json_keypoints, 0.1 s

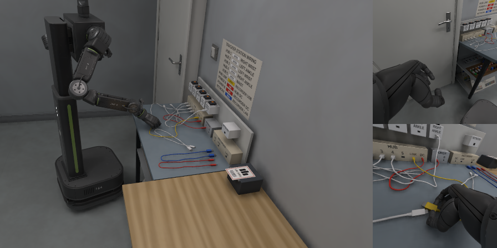R 295 -463 -2, 39 29 -87, 60 -80 0, 5, tips 15 25 90, 16 50 92, 6 37 58, -8 33 51, -17 33 46. L 271 317 181, -14 -51 -85, -97 26 0, 15, tips 14 -20 90, 14 -58 91, 6 -37 62, -8 -34 56, -18 -33 50. Base. Camera -400 -1719 843, 52 70 -49, 83 -54 10
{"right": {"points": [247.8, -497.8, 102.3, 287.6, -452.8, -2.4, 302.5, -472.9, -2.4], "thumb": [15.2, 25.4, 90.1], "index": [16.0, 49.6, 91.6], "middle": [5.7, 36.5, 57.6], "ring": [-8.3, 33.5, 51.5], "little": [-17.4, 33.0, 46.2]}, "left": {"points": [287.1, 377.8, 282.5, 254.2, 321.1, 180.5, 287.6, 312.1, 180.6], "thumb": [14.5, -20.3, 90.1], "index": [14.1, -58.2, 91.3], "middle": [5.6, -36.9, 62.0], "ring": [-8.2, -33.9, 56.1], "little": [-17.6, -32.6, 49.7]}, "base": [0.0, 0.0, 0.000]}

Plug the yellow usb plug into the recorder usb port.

{"right": {"points": [247.8, -498.1, 101.3, 288.9, -455.0, -3.3, 300.8, -471.1, -3.3], "thumb": [16.0, 35.5, 85.6], "index": [17.2, 37.7, 85.1], "middle": [5.7, 36.6, 54.2], "ring": [-8.3, 33.4, 49.2], "little": [-17.5, 33.0, 43.9]}, "left": {"points": [287.4, 377.6, 282.5, 254.5, 321.0, 180.5, 287.9, 312.0, 180.5], "thumb": [14.5, -20.4, 90.0], "index": [14.3, -58.8, 92.0], "middle": [5.6, -37.0, 61.3], "ring": [-8.2, -34.0, 55.8], "little": [-17.8, -33.0, 49.6]}}
